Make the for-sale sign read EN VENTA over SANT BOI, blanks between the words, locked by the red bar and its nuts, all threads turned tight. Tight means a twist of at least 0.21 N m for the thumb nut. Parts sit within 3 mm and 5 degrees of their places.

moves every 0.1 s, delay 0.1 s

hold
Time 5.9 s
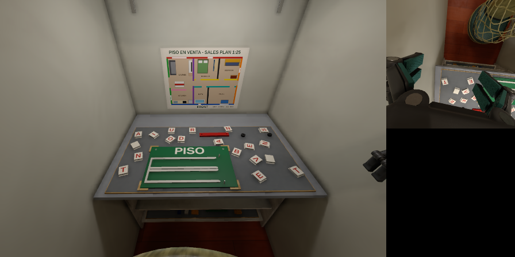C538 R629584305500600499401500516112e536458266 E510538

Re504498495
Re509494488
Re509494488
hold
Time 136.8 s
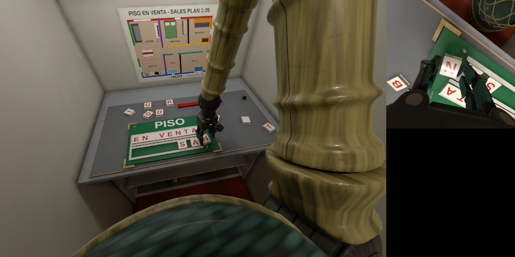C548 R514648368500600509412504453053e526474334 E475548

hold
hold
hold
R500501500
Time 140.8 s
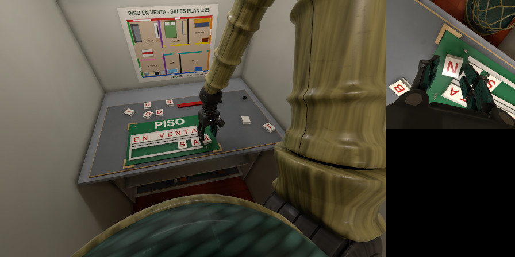C548 R515645370500600500412500453057e543474338 E475548

hold
hold
hold
R499500499503500501496
R499501497505500501500
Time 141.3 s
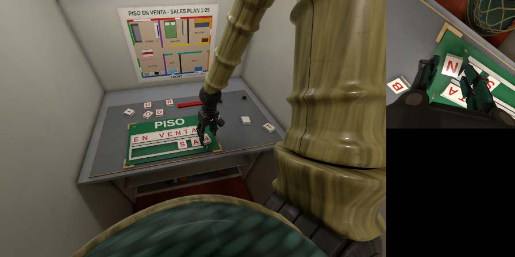C548 R515645370500600500412500452057e541473337 E475548

R499504496506500501500
R498507497505500501500
R499508499504500501500
R500507500503500501500
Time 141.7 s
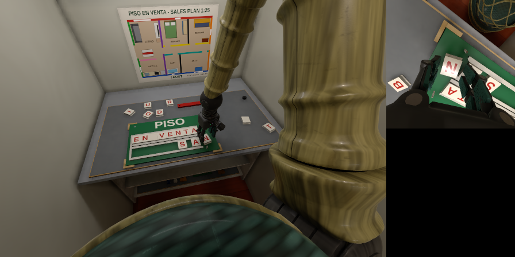C548 R515648369498600508412502452053e531473336 E475548

R500504500
hold
hold
hold
R499502500
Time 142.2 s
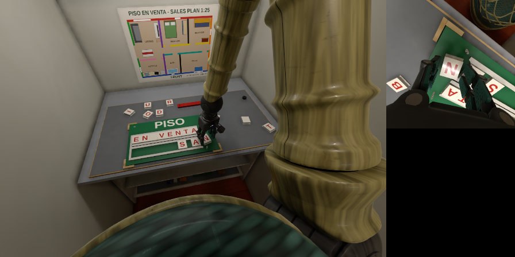C548 R515649369497599510412502452053e528474336 E475548

R499505500
R499506501
R500505501
R500505500
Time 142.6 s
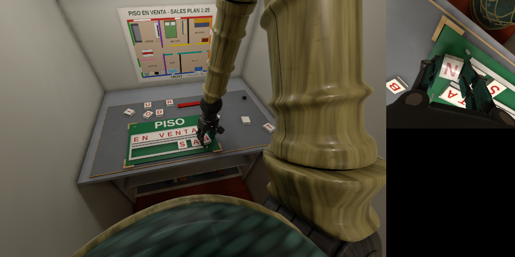C548 R514651369497599510412502452053e527476338 E475548

R500505500
R500500500
hold
hold
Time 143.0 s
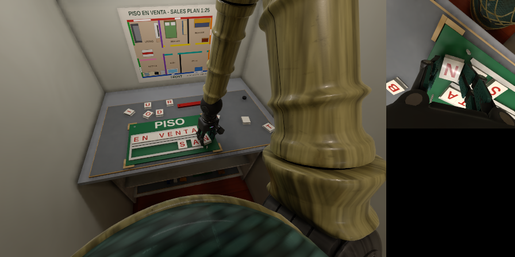C548 R514652369497599510412502452053e527476338 E475548

hold
hold
hold
R500500499500500500487
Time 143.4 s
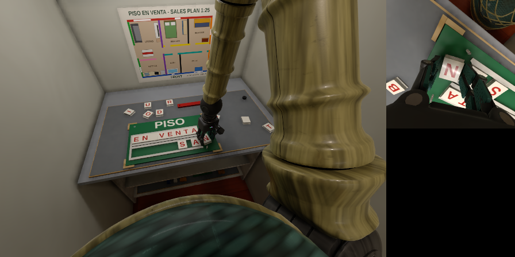C548 R514652369497599510412502452053e526476338 E475548

hold
R499499500
hold
R500499500
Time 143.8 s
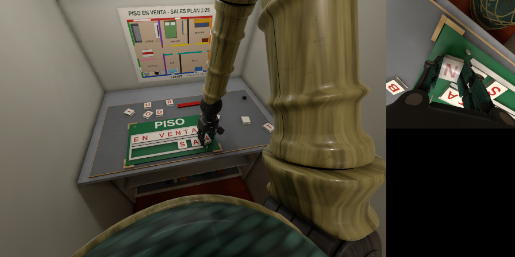C548 R514652369497599510412502452044e526476338 E475548

R500497499
R500493499
R501489499499502500500
R502485499498505500500
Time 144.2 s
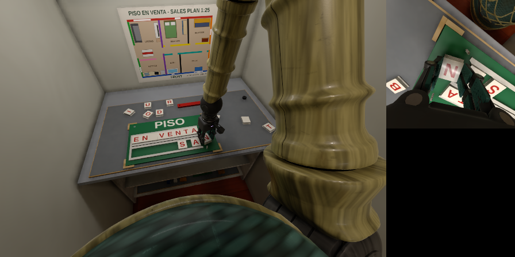C548 R515649369497600509412502453044e529474336 E475548

R505487498497511499500
R508493497496517499500
R508497497495517499500
R505499497494512500500
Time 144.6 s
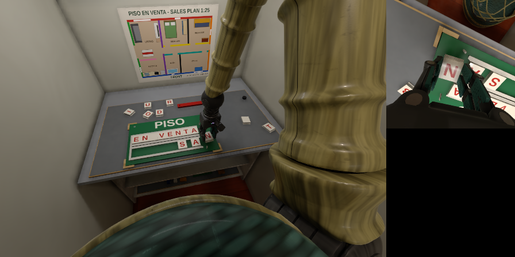C548 R518645368500600504404501472044e536472335 E475548

R503500498496507500500
hold
hold
hold
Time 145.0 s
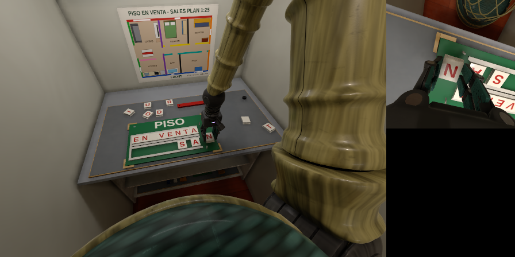C548 R518646367500600500402500479044e539472336 E475548

hold
hold
hold
R500500500
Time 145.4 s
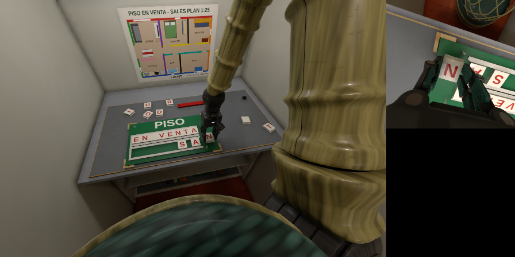C548 R518646367500600500402500478044e538472336 E475548

hold
hold
hold
R500500500
R502504500
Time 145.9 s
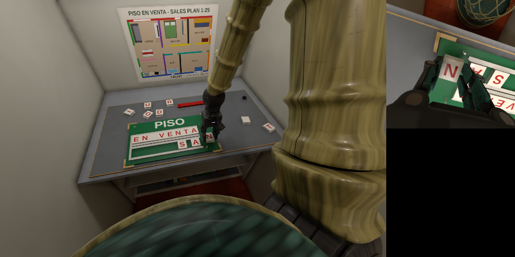C548 R518646368500600500402500478044e538473336 E475548

R503509501
R502510501
R500508501
hold
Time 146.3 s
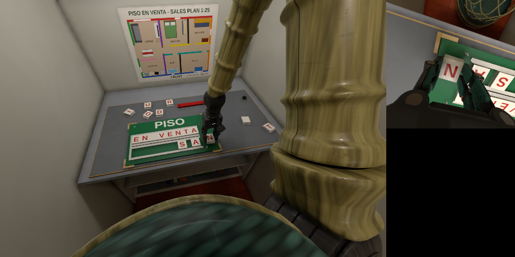C548 R519649368500600500402500478044e537475339 E475548

R500501499
hold
hold
hold
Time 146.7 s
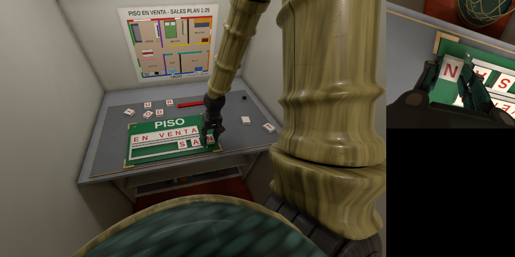C548 R519650368500600500402500478044e536476339 E475548

R499502500
R499504500
R499505500
R500505500
R500505499
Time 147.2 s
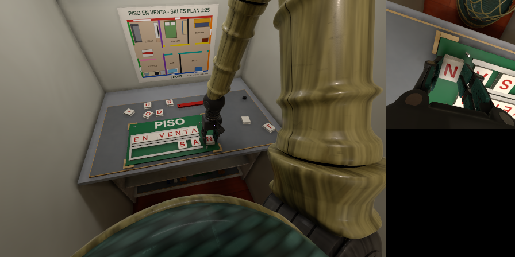C548 R519652368500600500402500478044e535477341 E475548

R500506499
R500505500
R500498500
hold
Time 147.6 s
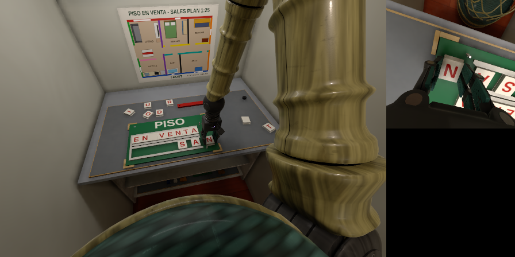C548 R519653368500600501402500478044e534478342 E475548

R500499499
hold
hold
hold
